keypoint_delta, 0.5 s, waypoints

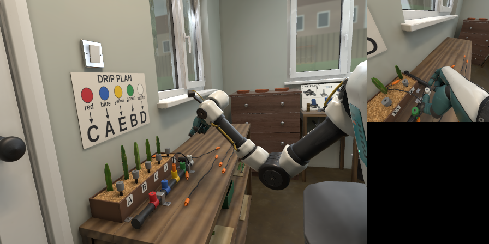R 10 233 932, -58 81 8, 14 0 99, 14, tips 17 27 107, 17 67 108, 6 43 75, -10 40 66, -21 39 60. Base. Camera 409, -1 18 98, 100 8 0

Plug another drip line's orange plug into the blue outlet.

R498498495499500497500499506t500500500i500500500m500500500l500500500 B489589499
